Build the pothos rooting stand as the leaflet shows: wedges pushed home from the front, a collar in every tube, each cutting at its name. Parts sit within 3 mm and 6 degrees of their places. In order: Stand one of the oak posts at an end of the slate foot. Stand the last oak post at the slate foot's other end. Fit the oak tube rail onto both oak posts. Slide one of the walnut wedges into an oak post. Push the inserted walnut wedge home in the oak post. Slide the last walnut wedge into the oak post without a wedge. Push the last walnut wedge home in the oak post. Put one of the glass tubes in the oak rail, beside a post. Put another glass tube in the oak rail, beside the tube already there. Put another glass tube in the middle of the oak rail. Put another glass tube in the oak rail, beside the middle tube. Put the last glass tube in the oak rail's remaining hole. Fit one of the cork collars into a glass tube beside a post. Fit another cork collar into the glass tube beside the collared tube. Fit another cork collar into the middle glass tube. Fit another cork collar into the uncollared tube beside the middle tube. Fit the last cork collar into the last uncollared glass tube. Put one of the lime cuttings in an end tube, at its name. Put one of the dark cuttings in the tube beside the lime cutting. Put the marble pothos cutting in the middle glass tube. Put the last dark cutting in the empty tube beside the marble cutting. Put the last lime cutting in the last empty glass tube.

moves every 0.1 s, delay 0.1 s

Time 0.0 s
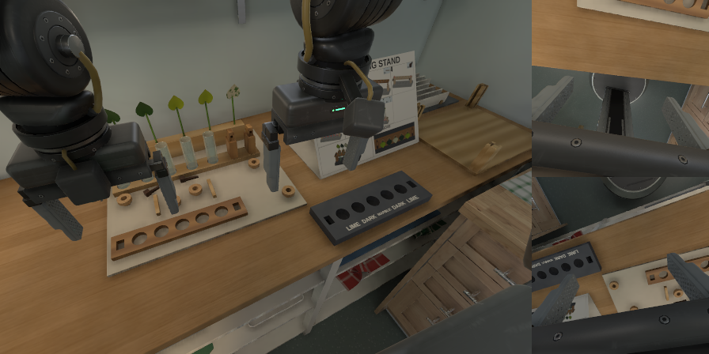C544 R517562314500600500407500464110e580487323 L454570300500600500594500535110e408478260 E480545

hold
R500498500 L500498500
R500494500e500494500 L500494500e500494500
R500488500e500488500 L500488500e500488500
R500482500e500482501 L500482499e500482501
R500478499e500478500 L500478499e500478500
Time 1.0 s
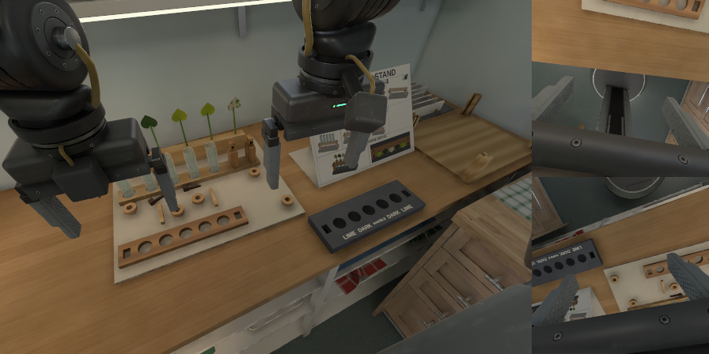C544 R517560315500600500407500464110e581485322 L454568300500600500594500535110e408476259 E480545

R500479500e500478501 L500479500e500478501
R500478500e500478501 L500478500e500478501
R500478500e500477500 L500478500e500477500
R500478500e500477500 L500478500e500477500
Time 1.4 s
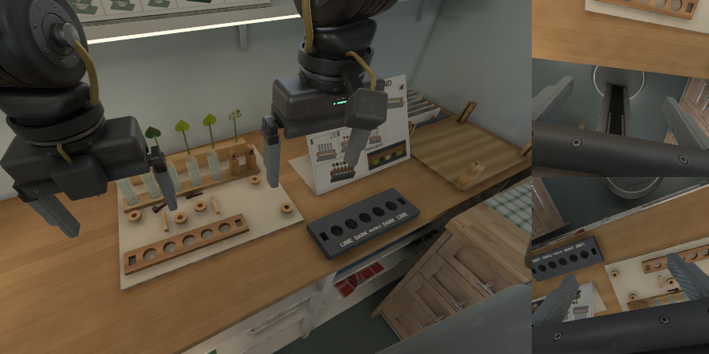C544 R517561314500600500407500464110e581487322 L454568300500600500594500535110e408477259 E480545

R500478499e500477500 L500478499e500478500
R500477499e500478500 L500477499e500478500
R500477500e500478500 L500477500e500478500
R500478500e500478500 L500477500e500478500
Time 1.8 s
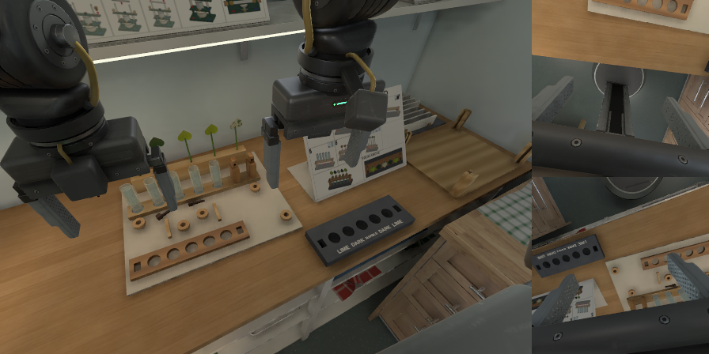C544 R517560314500600500407500464110e581485322 L454568300500600500594500535110e408476259 E480545

R500479500e500478501 L500479500e500478501
R500477500e500477500 L500477500e500477500
R500477500e500477500 L500478500e500477501
R500477500e500477500 L500477500e500477500
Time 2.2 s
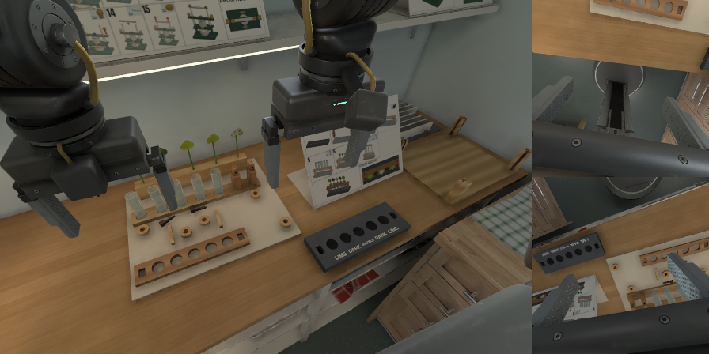C544 R517561314500600500407500464110e581487322 L454568300500600500594500535110e408477259 E480545

R500479500e500478501 L500479500e500478501
R500483500e499480503 L500483500e500480503
R500489500e499485503 L500489500e500485503
R500495500 Le500492502
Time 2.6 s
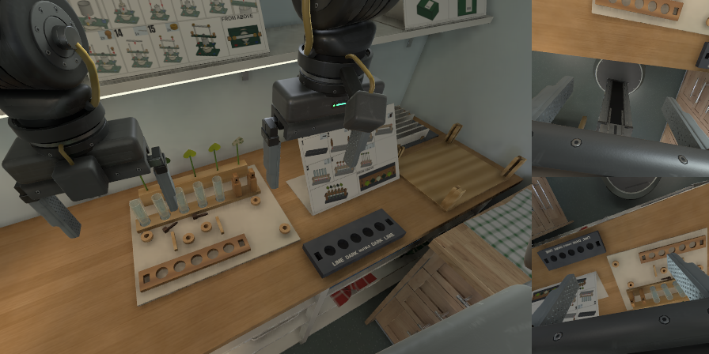C544 R517562315500600500407500464110e580487323 L454570301500600500594500535110e408478260 E480545

hold
hold
hold
hold
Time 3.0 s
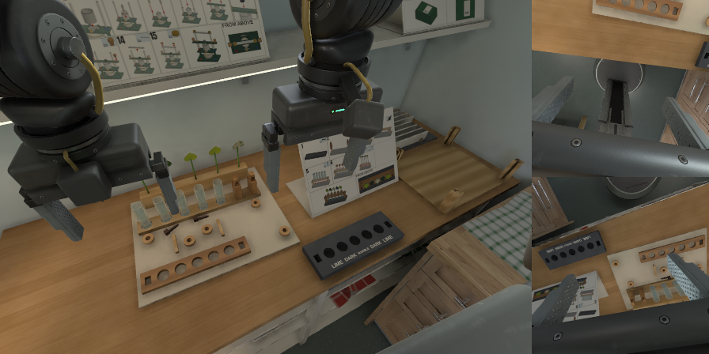C544 R517563314500600500407500464110e580487323 L454571301500600500594500535110e408478260 E480545

L500499499 B500500498
B500500492
B500500483
B500500473
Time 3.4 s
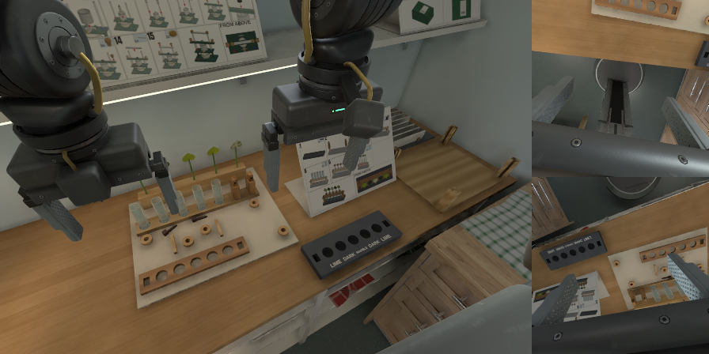C544 R517562315500600500407500464110e581487323 L454570300500600500594500535110e408478260 E480545

B500500464
L502499501 B500500456
R502500500 B500500449
B500500442
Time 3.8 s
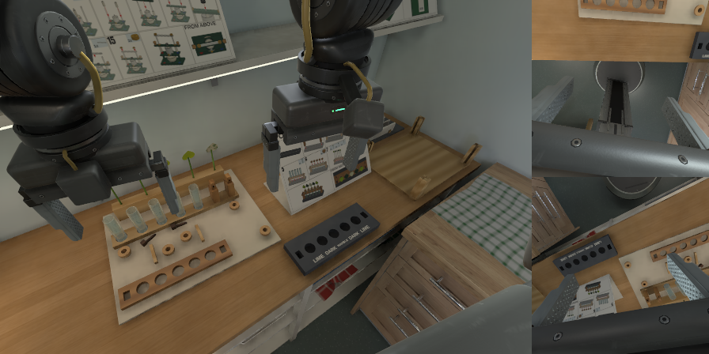C544 R517563315500600500407500464110e581487323 L454570301500600500594500535110e408478260 E480545

R501499499 B500500435
R501499499 L501500499 B500500430
B500500424
B500500422
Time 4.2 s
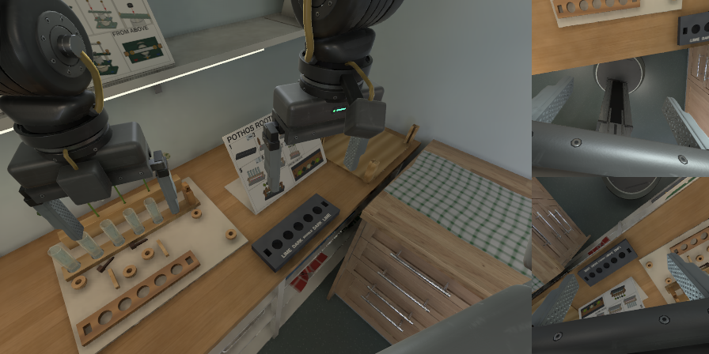C544 R517562314500600500407500464110e578487325 L455570301500600500594500535110e407478257 E480545

B500500419
B500500417
L500499500 B500500415
B500500416
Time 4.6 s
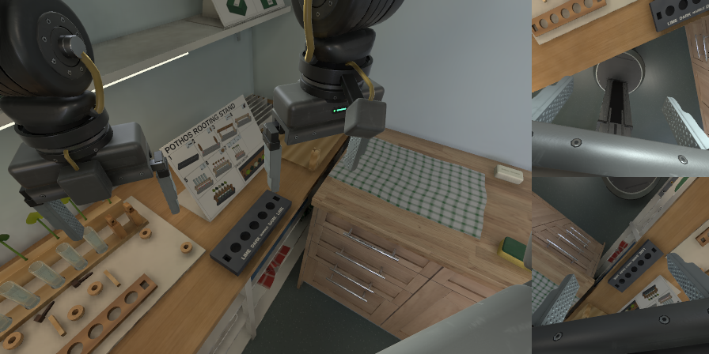C544 R517562314500600500407500464110e581487323 L455570301500600500594500535110e408478260 E480545

B500500419
L500500499 B500500422
B500500424
B500500429
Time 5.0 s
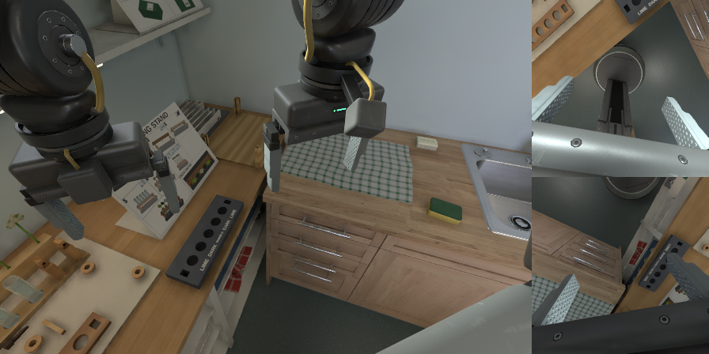C544 R517562314500600500407500464110e578487325 L455570301500600500594500535110e407478257 E480545

B500500435
B500500441
B500500446
B500500455
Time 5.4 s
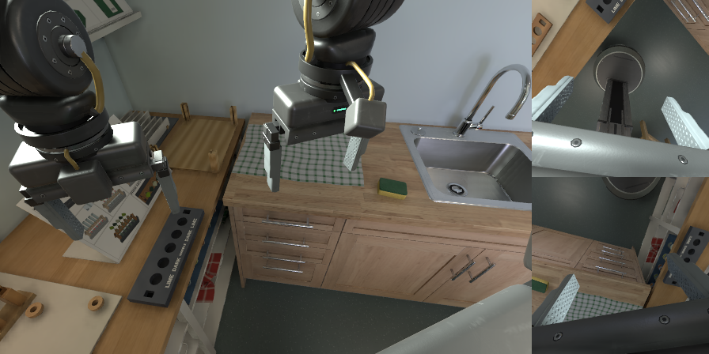C544 R517562314500600500407500464110e579487324 L455570301500600500594500535110e407478259 E480545

B500500464
B500500472
R498500500 L498500499 B500500481
B500500491
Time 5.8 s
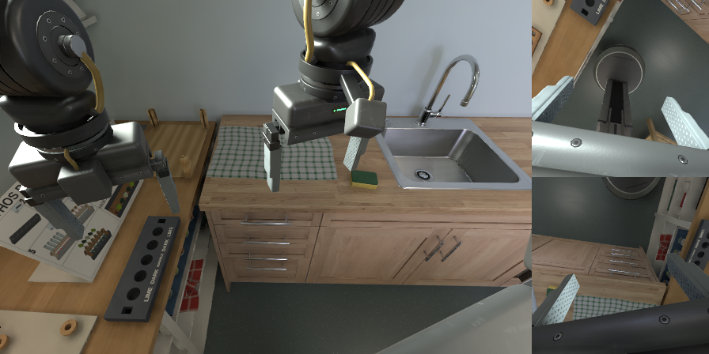C544 R517562314500600500407500464110e580487323 L455570301500600500594500535110e408478260 E480545

R498500500 L498500499 B495500497
B482500500
B467500501
B459500501
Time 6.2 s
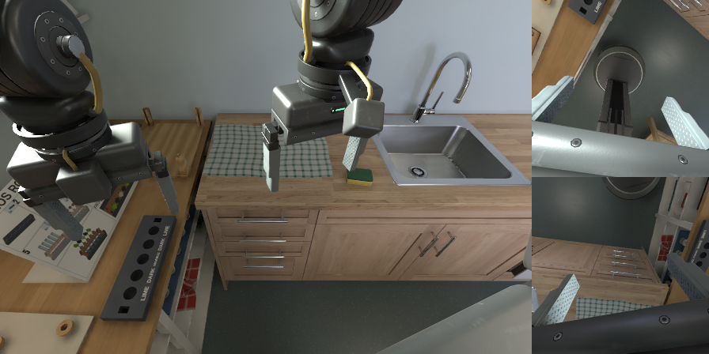C545 R517563314500600499407500465110e582487320 L455571300500600499594500535110e409477257 E480545

B461500500
B472500500
hold
B499500505
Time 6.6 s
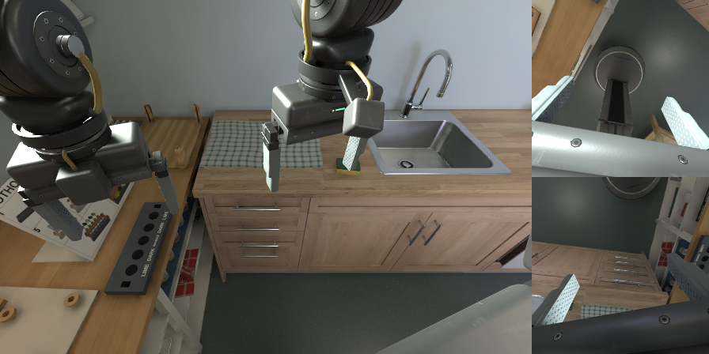C544 R517562315499600501407500464110e579488327 L454570301499600501594500535110e406478264 E480545

B501500513
B501500522
R500498495 L500498495 B500500530
B499500537
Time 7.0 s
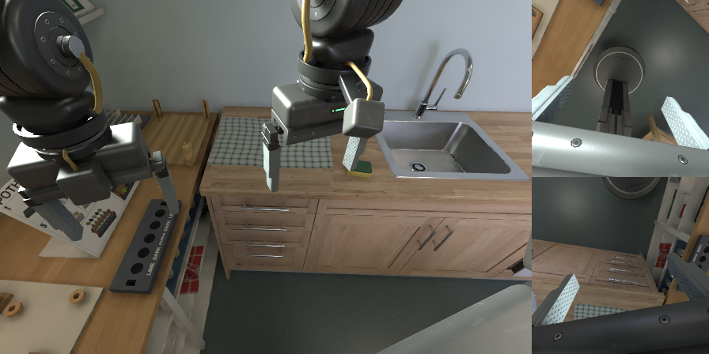C544 R517563314500600500407500465110e582487321 L454570300500600499594500535110e408478260 E480545

B499500545
L499500499 B500500551
R497502506 B501500558
L498502506 B501500564
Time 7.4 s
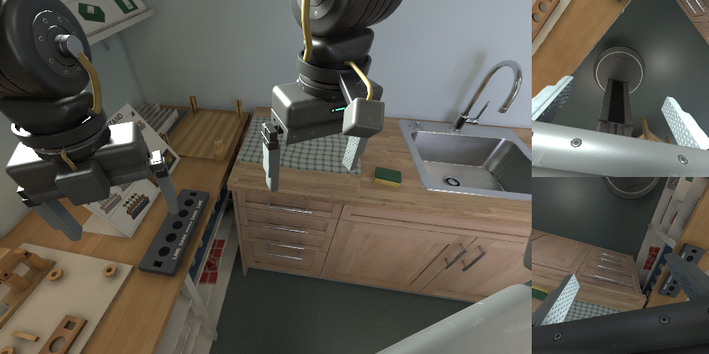C544 R517562315500600500407500464110e580487324 L454570300500600500594500535110e407478260 E480545

B500500568
L499499496 B500500574
B500500577
B500500580
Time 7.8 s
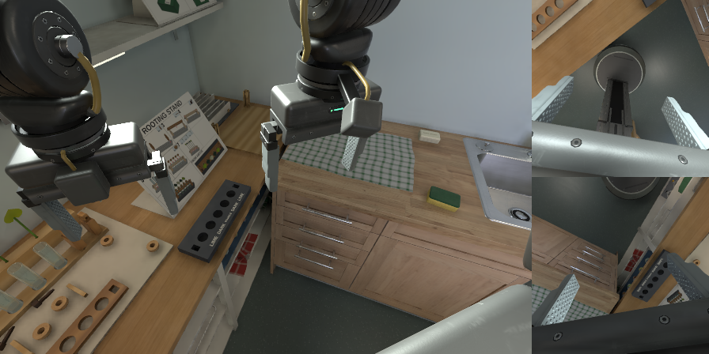C544 R517562315500600500407500464110e580487323 L454570300500600500594500535110e407478260 E480545

B499500583
B500500584
B500500584
B500500585
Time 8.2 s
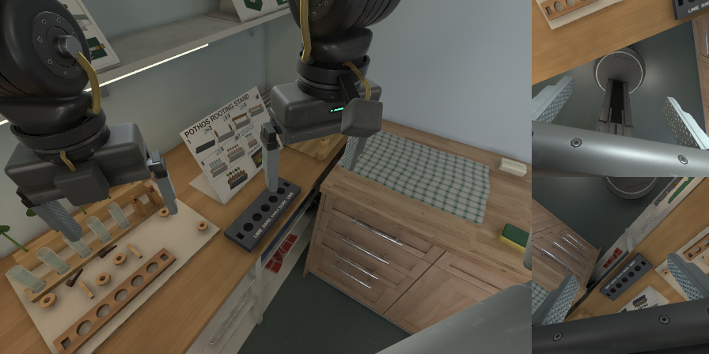C544 R517563314500600500407500464110e583487320 L454570300500600500594500535110e408478262 E480545

B500500584
B500500582
B500500580
B500500576
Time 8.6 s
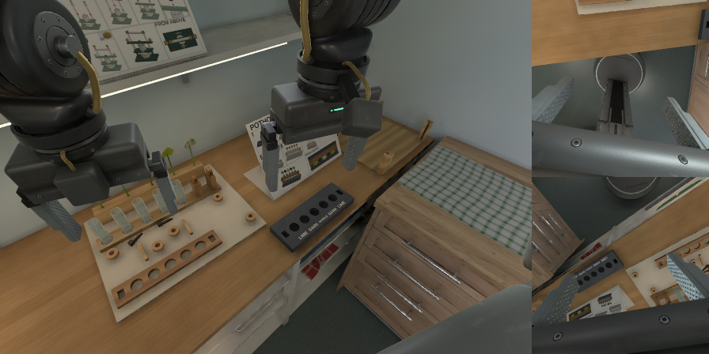C544 R517562315500600500407500464110e580487323 L454570300500600500594500535110e408478260 E480545

B500500572
B500500567
B500500561
B500500555
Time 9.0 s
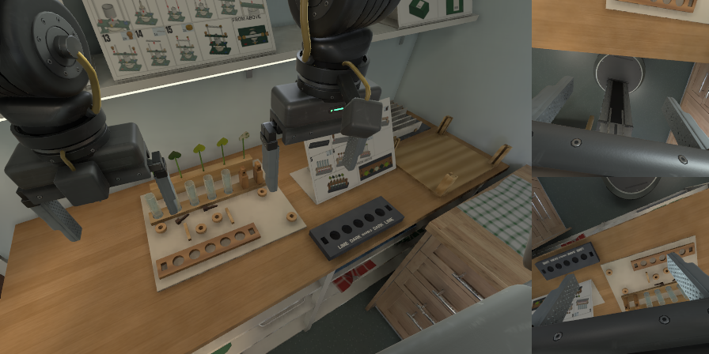C544 R517562315500600500407500464110e580487323 L454570300500600500594500535110e407478260 E480545

B500500549
B500500541
R502500500 B500500535
B500500527
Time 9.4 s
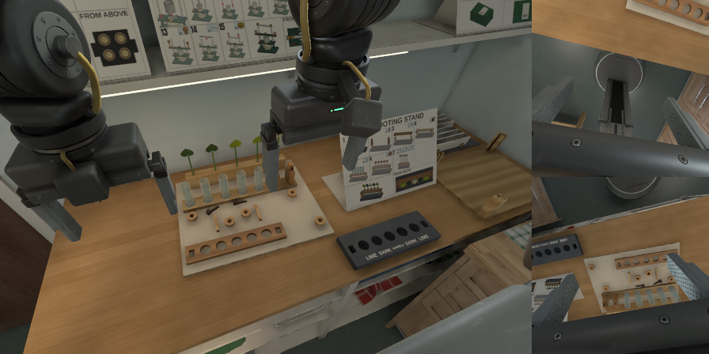C544 R517562314500600500407500464110e581487322 L454570300500600500594500535110e408478261 E480545

B500500519
L501500500 B500500510
R501500500
L502500501
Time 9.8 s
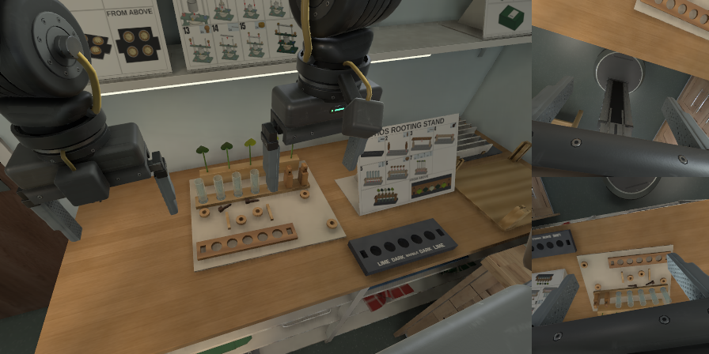C544 R517562314500600500407500464110e581487323 L454570300500600500594500535110e408478260 E480545

hold
hold
hold
hold
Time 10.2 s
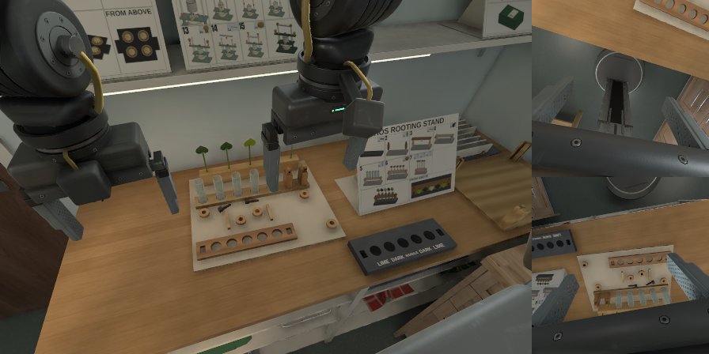C544 R517562315500600500407500464110e580487323 L454570301500600500594500535110e408478260 E480545

E499500
E484501
E458503
E433505
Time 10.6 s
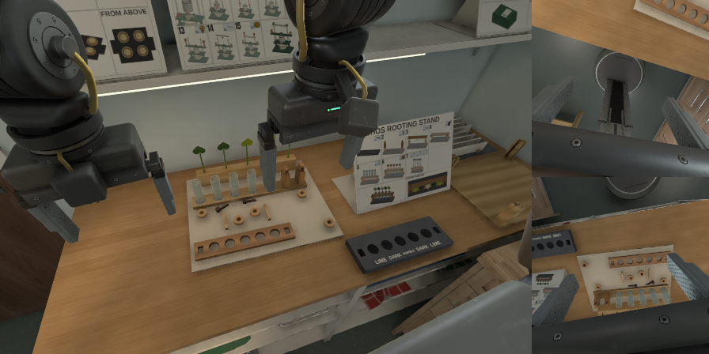C544 R512562315500600500409500459110e575487328 L450570298500600500591500541110e406478255 E476545

E425506
E440505
hold
hold
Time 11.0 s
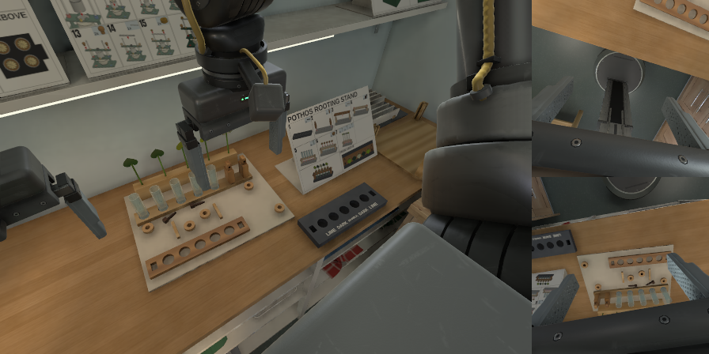C546 R488562315500600500423500436110e546487344 L434570282500600500577500564110e403477228 E461546

hold
hold
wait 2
R500498500
R500489500500503500500e506491491
